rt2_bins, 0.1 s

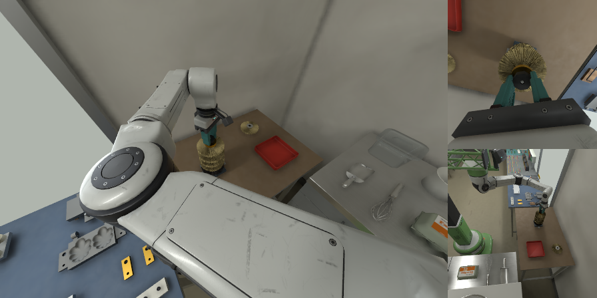R 891 -10 223, 0 0 -100, -50 87 0, 34. Base. Head -31 50. Camera 508 155 648, 55 -33 -77, -52 -86 0

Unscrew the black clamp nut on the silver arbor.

0 128 128 128 128 128 169 255 128 128 128 128 128
